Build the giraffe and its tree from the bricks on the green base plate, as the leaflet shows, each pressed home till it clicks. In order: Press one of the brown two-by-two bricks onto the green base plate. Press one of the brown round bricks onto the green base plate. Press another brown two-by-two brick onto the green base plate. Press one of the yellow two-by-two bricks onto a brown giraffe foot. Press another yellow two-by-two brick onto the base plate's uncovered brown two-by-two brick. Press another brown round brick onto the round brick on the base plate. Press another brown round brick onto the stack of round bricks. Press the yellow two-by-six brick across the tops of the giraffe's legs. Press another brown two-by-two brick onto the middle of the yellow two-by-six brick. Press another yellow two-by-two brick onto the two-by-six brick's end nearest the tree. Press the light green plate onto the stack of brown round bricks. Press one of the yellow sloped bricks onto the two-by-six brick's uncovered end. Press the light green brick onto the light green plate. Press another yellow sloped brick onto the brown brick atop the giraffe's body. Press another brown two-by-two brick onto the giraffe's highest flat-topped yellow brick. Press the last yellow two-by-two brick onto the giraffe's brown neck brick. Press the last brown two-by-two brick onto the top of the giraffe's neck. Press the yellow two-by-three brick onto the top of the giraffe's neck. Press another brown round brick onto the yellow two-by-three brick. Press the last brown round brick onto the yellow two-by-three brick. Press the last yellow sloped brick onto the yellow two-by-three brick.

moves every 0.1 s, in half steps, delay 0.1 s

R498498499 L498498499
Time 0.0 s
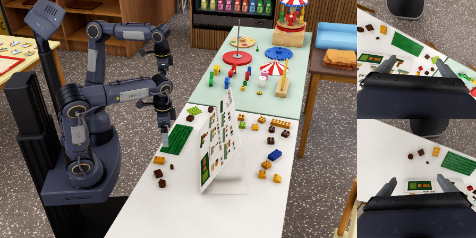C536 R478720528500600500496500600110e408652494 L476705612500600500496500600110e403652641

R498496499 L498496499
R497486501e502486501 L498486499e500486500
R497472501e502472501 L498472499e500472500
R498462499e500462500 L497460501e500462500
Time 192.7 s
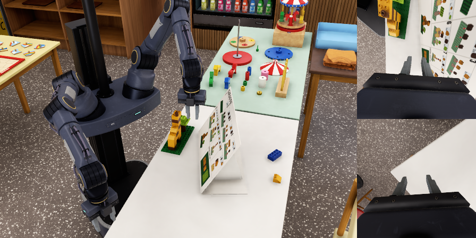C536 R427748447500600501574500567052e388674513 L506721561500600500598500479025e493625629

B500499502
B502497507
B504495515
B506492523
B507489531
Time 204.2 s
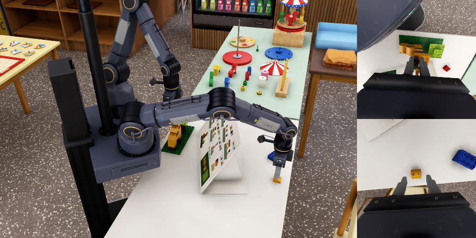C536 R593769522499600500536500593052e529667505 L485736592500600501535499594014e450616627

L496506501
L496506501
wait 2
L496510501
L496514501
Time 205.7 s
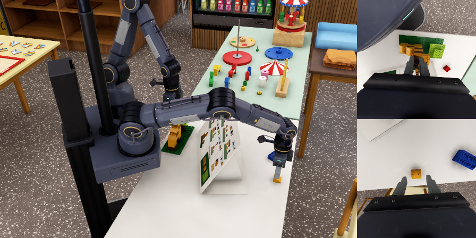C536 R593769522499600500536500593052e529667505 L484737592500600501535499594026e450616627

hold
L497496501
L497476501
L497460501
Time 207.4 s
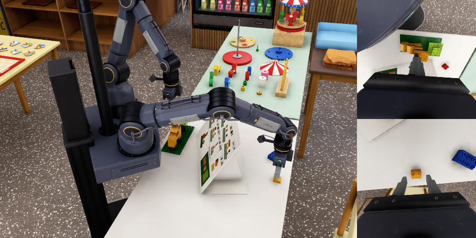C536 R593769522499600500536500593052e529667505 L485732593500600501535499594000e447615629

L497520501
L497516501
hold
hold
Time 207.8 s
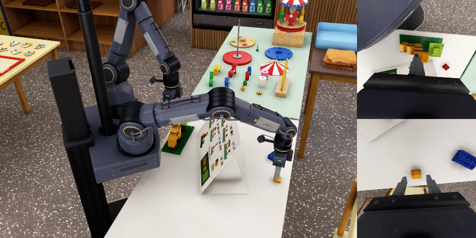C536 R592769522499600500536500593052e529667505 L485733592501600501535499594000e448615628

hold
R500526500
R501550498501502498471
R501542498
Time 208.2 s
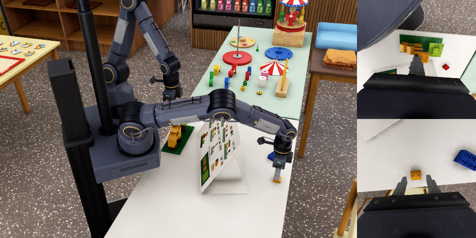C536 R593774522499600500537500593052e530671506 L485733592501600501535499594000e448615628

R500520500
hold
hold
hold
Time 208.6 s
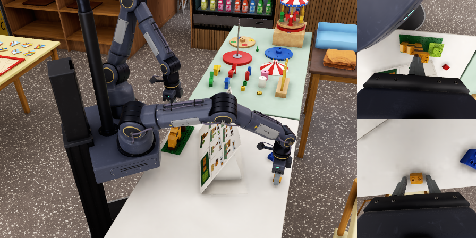C536 R593777521500600501537500593052e531673506 L485733592501600501535499594000e448615628

hold
hold
R500498500500500500461
hold
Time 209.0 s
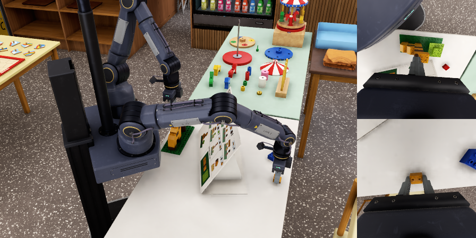C536 R593777521500600501537500593031e531673506 L485733592501600501535499594000e448615628

R497486501500498500500 L501504509
R497462501500494500500 L509480519
R495430503500488500500e487460489 L525470541
R490404505500480500500e479444487 L542478566498500499500
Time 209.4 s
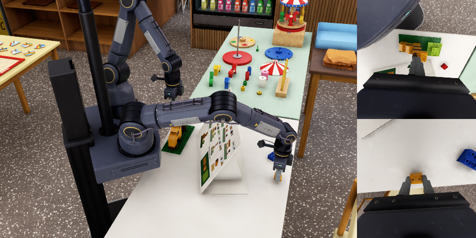C536 R593769522500600501532499595031e529668504 L488730597500600501535499594000e445615632

R489392507500474500500e474438490 L553494584
R486388510500472500500 L559502592
R479394514499474502500 L556506589
R476394517499474502500 L555504586
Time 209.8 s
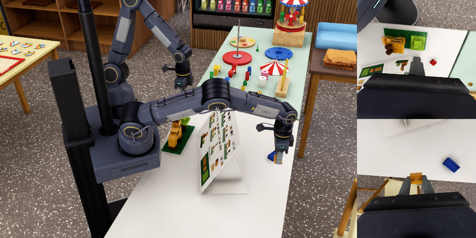C536 R590746524500600500513500599031e522653503 L501730616500600500535500594000e448618640

R470396522500474500500 L552504581
R460402527500474500500 L545504569
R452406533499474502500 L535502555
R446414539499474502500 L522502536
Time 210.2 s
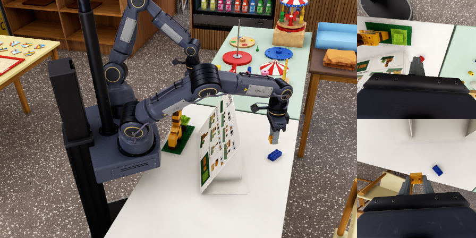C536 R582724530500600500492500600031e513640503 L511730631500600500535500594000e452621645

R437424545500474500500 L512500521
R427432551500474500500e453456496
R422444555500474500500 L499500502
R419456558500474500500
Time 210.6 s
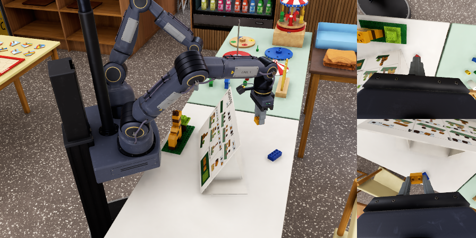C536 R567709541500600500472500596031e501629502 L513731634500600500535500594000e453622646

R416468561499474502500
R413478565501474503500
R410488566502472501500
R411496564500474500500
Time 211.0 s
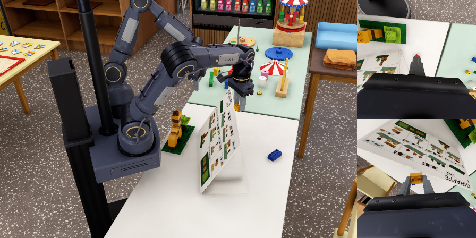C536 R548704555500600500453500588031e493623504 L513731634500600500535500594000e454622646

R411500564499474502500
R411504564500474500500
R411506564502474501500
R411506564502474501500
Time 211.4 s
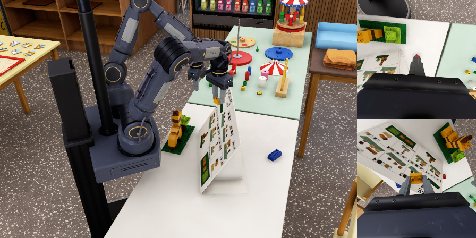C536 R529705569500600500436500577031e489620507 L513731634500600500535500594000e454622646

R410506566500474500500e510500522
R411506564499474502500
R411510562499474502500
R410516566502472501500
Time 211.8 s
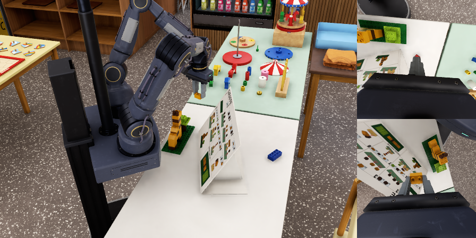C536 R509707583500600499422500563031e491620513 L513731634500600500535500594000e454622646

R413528563502472501500
R419544556500474500500
R435562547500476500500 L498498499
R452578533502476501500
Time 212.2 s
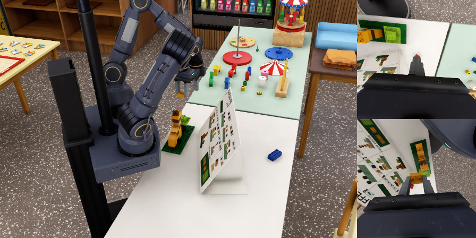C536 R492716596500600499411500546031e497623527 L513731634500600500535500594000e454622646

R471582518502478501500
R487574507502486501500
R496554501500494500500e525524529
R498536499
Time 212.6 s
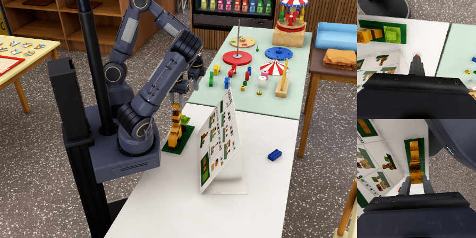C536 R489732599499600499406500535031e503628537 L513731634500600500535500594000e454622646

R499520497
R499508497
hold
hold
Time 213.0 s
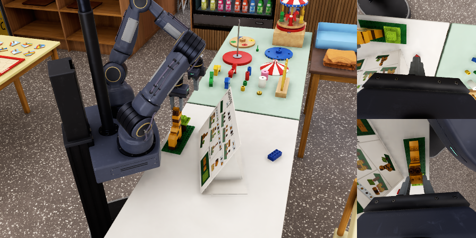C536 R489735599500600499406500535031e504630539 L513731634500600500535500594000e453622646

hold
hold
L499500497
R501498498 L497498495
hold
hold
R498500499 L498500499
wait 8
R499500496
R500502494
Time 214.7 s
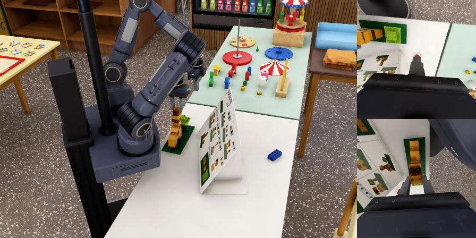C536 R489735599500600499406500535031e504630538 L513731634500600500535500594000e454622646

R499506496
R499508497
R498512499
R498516499
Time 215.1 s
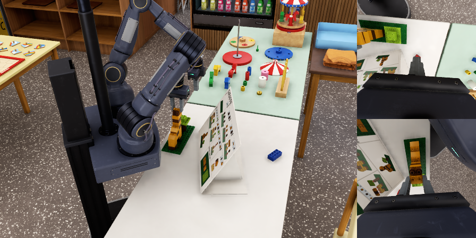C536 R489737598500600499406500535031e504630539 L513731634500600500535500594000e454622646

R499516497
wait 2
R499504497500500500510
R499500497500500500511
R499498497
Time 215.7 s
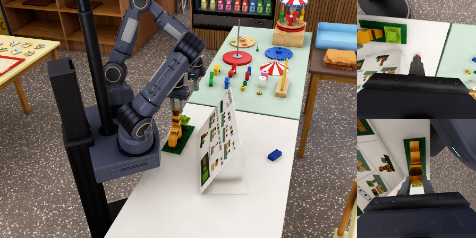C536 R489737598499600499406500535031e504630539 L513731634500600500535500594000e454622646

hold
hold
R499496497
R499478497
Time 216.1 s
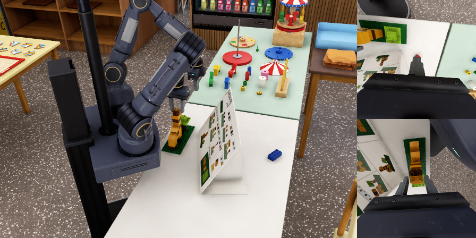C536 R489737598500600499406500535042e504630539 L513731634500600500535500594000e454622646

R502460494500500500538
R515450471
R530446444502500501500
R539454429
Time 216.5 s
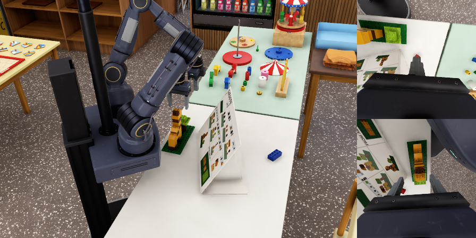C536 R493727592499600500406499535080e500625527 L513731634500600500535500594000e454622646

R542462425
R538470434
R529476446
R520482462
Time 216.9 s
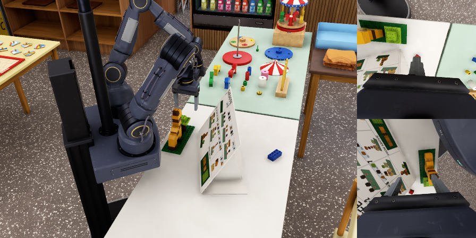C536 R501720578499600501406499535080e492621511 L513731633500600500535500594000e454622646

R512488474
R506494487
hold
hold
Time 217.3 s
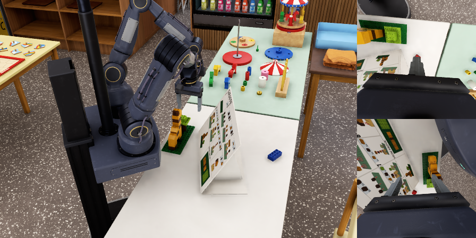C536 R503719574499600500406499535080e490620508 L513731634500600500535500594000e454622646

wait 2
L498498499500500500540
L498498499500500500540
L498498499500500500540
L498498499500500500540
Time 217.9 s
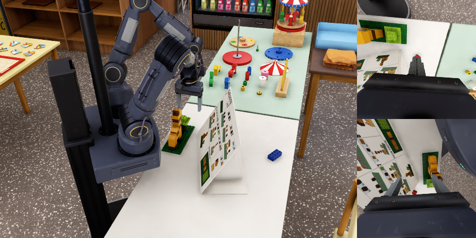C536 R503719574499600500406499535080e490620508 L513731634500600500535500594014e454622646

L498500499500500500540
L498500499500500500531
hold
hold
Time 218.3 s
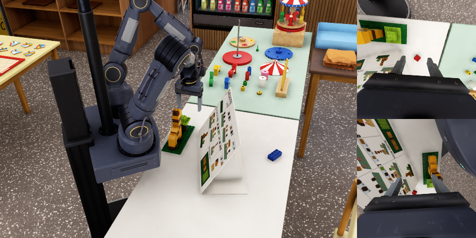C536 R503719574499600500406499535080e490620508 L513731634500600500535500594060e454622646

hold
hold
hold
hold
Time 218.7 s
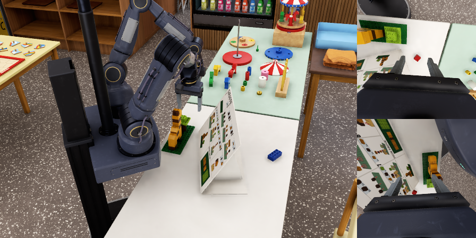C536 R503719574499600500406499535080e490620508 L513731634500600500535500594060e454622646

hold
hold
hold
hold
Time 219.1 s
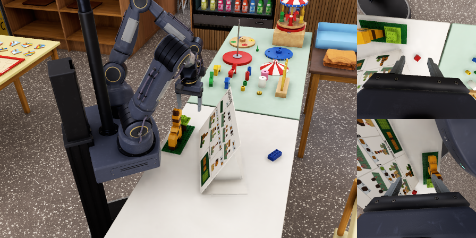C536 R503719574499600500406499535080e490620508 L513731634500600500535500594060e454622646

done
